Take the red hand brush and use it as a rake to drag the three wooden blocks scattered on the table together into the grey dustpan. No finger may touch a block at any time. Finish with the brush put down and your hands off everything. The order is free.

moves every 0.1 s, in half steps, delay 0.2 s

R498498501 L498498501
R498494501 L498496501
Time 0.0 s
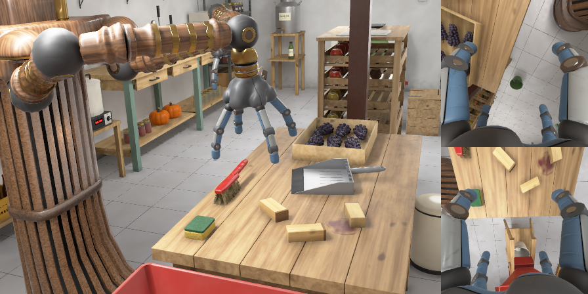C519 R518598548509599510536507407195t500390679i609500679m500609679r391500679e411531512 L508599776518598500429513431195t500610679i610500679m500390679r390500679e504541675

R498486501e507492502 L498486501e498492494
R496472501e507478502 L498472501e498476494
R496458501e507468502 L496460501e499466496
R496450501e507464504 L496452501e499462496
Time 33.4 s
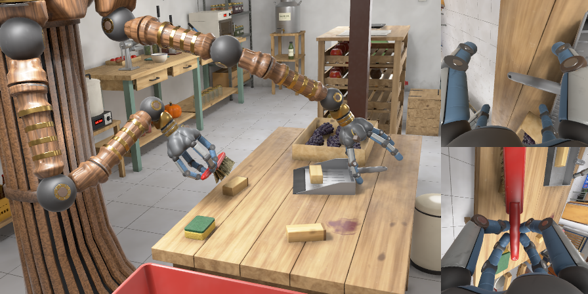C519 R481651636562578495546458422024t500477675i520505674m504521674r479497674e374635566 L633661667557582491432540438195t500609679i610500679m500390679r391500679e501554664

Rt503524484
R499498502t503524484
Rt503524484
Rt503524484
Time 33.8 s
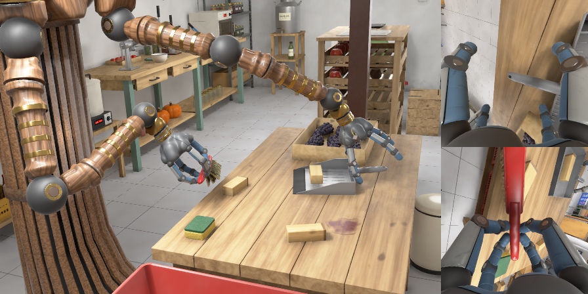C519 R477654636561579503556459428025t500477675i520505674m504521674r479497674e373631556 L633661667557582491432540438195t500609679i610500679m500390679r391500679e500554664

Rt503524484
Rt503524484
Rt503524484
Rt503524484
Rt503524484
Rt503524484
Rt503524484
R496510499t503524484
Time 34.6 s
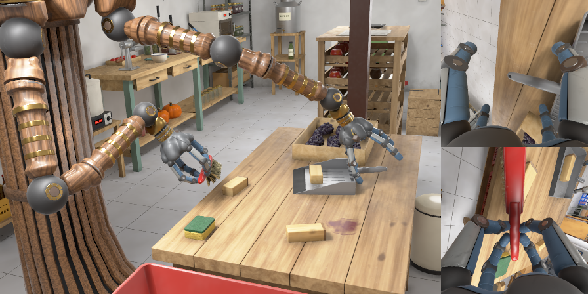C519 R477654636561579503556459428025t500476675i520505674m504521674r479497674e373631556 L633661667557582491432540438195t500609679i610500679m500390679r391500679e500554664

R493534496t503524484
R501544496504500499500t503524484
R520538496t503524484
R544524499502500499500t503524484
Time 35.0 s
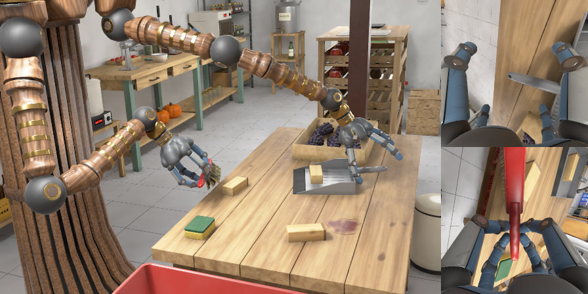C519 R477660636561579503556459428024t500477675i520505674m504521674r479497674e372630554 L633661667557582491432540438195t500609679i610500679m500390679r391500679e500554664

R565510499501500498500t503524484
R578500495501496498500t503524484
R586496488501488498500t503524484
R593496482501476496500t503524484e555478481
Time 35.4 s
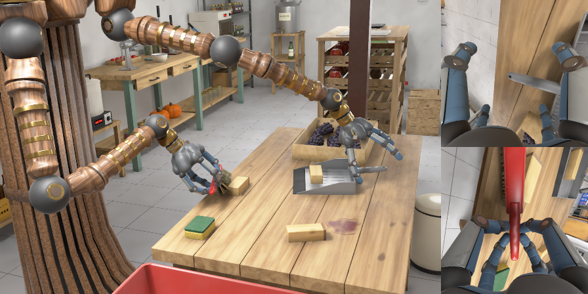C519 R490664635562579504557459428025t500476675i520505674m504521674r479497674e376632560 L633661667557582491432540438195t500609679i610500679m500390679r391500679e500554664

R598496479503462495500t503524484e573454444
R602496479503454497500t503524484e586436432
R603494488503454497500t503524484e597428439
R599492503505464494500t503524484e596434466
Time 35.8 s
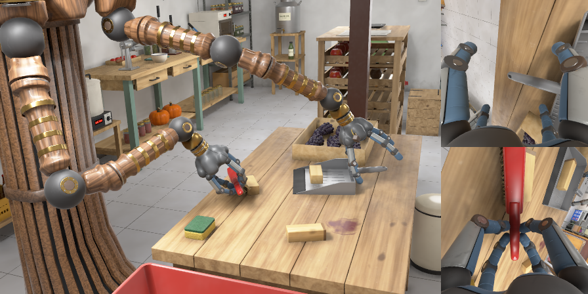C519 R511665632559578519572459445025t500476675i521505674m504521674r479497674e391624552 L633661667557582491432540438195t500609679i610500679m500390679r391500679e500554664

R592490520t503524484e589454502
R571492533503504497500t503524484e569480533
R541494540501520498500t503524484
R516494539501534498500t503524484
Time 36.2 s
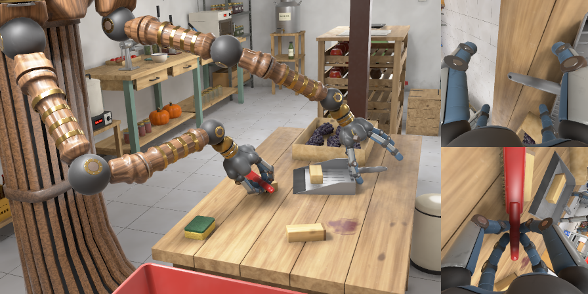C519 R531664636557577528579458454024t500477675i520505674m504521674r479497674e409614551 L633661667557582491432540438195t500609679i610500679m500390679r391500679e500554664

R501492539502546499500t503524484
R501490537502550499500t503524484e522522579
R512490534501548498500t503524484e537504574
R530490522501538498500t503524484e547488559
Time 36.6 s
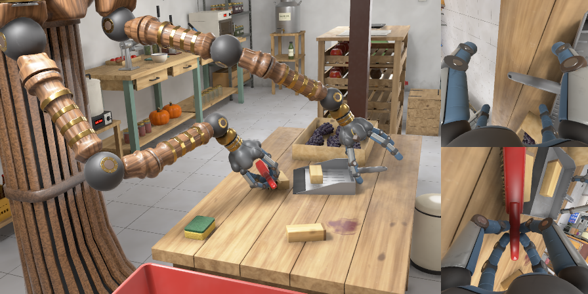C519 R534663644563577510562458433025t500476675i521505674m504521674r479497674e414619566 L633661667557582491432540438195t500609679i610500679m500390679r391500679e500554664

R547494511501522498500t503524484e552476541
R561494496501512498500t503524484
R568496490t503524484
R564494489t503524484
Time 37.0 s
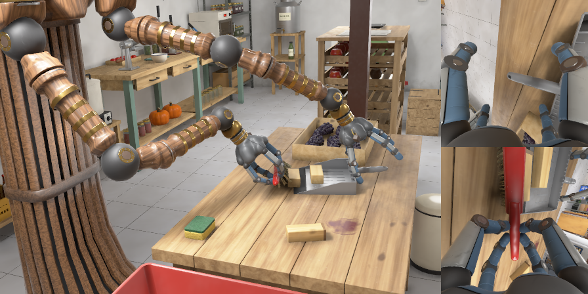C519 R542663646564577498548458423025t500476675i520505674m504521674r479497674e421617575 L633661667557582491432540438195t500609679i610500679m500390679r391500679e500554664

R556494491t503524484e541466511
R546494492t503524484 Lt500501500
R538494493t503524484
R519480494t503524484 Lr499501500
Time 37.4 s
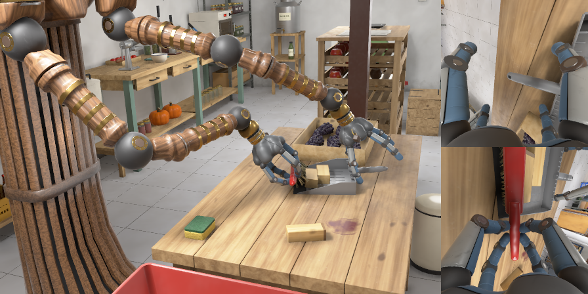C519 R558663644564577497547458422025t500476675i520505674m504521674r479497674e433608579 L633661667556582491432540438195t500609679i610500679m500390679r391500679e500554664

R492454500t503524484 Lt500501499
R475440493502502499500t503524484e501496483
R473444479502508499500t503524484e501496481
R476456457502518501500t503524484e497498482
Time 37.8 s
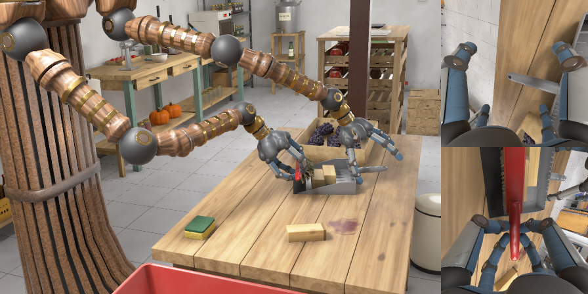C519 R558655643564577497547458422025t500476675i520505674m504521674r479497674e434607578 L633661667556582491432540438195t500610679i610500679m500390679r390500679e500554664

R473470437503526503500t503524484e491504484
R468480422502530506500t503524484e486508481
R466484416502532506500t503524484e484510482 Lt500500501
R468484416503534503500t503524484e485508484 Lt500499501
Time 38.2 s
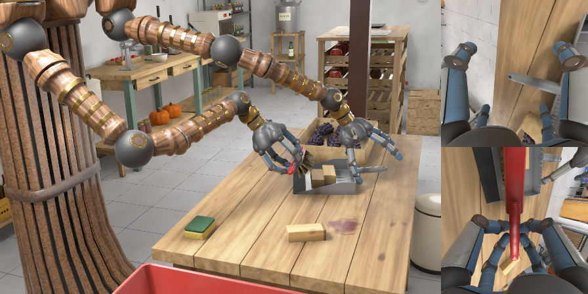C519 R553649631560579487534460415025t500476675i520505674m504521674r479497674e431608573 L633661667556582491432540438195t500611678i610500679m500390679r390500679e500554664

R468486416503532503500t503524484e485508484
R467488414504532505500t503524484e485508486 Lr501499500
R467490414504534505500t503524484e487506485
R470492415503534503500t503524484e489504485
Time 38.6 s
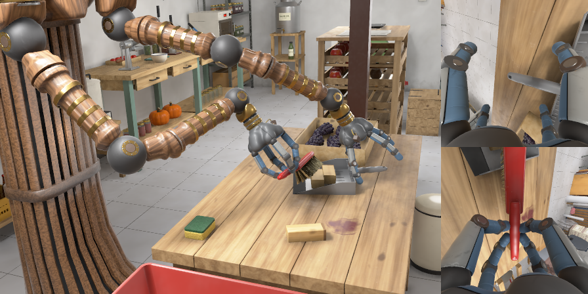C519 R546646612553581475514462409025t500476675i520505674m504521674r479497674e426611569 L633661667557582491432540438195t500610679i610500679m500390679r390500679e500554664

R469494413503532503500t503524484e487504485
R469496413503532503500t503524484e487504485
R469500413505534503500t503524484e487504485
R471502413505534503500t503524484e489504485
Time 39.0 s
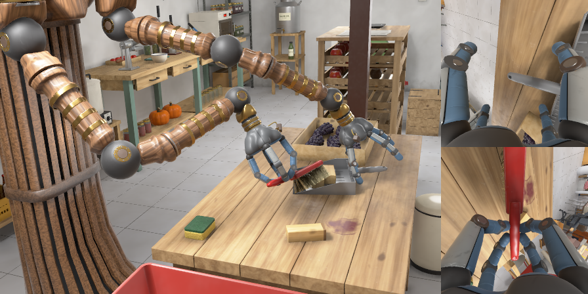C519 R540645594543583465493464407024t500477675i520505674m504521674r479497674e423612565 L633661667557582491432540438195t500610679i610500679m500390679r391500679e500554664

R471502411505532503500t503524484e489502485
R471504411505532503500t503524484e487502485
R471506411504532501500t503524484e489500485
R471510411502532501500t503524484
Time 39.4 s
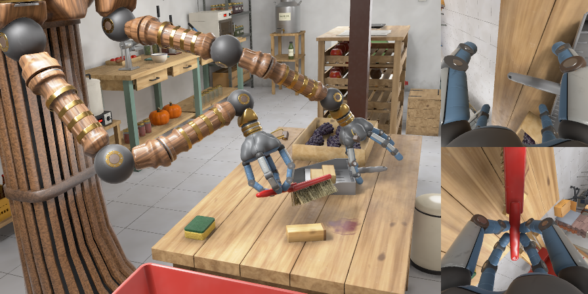C519 R534646577533585460474467409024t500477675i520505674m504521674r479497674e420613563 L633661667557582491432540438195t500610679i610500679m500390679r391500679e500554664

R471514411504532501500t503524484
R474518422504528501500t503524484
R479520439502520499500t503524484e495498489
R487514464502512499500t503524484
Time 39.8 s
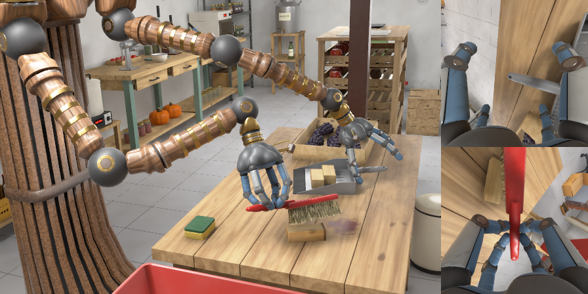C519 R527650555520587456452470418024t500477675i520505674m504521674r479497674e415615559 L633661667557582491432540438195t500610679i610500679m500390679r391500679e500554664

R493504485t503524484
R496498499499502498500t503524484
Rt503524484
Rt503524484
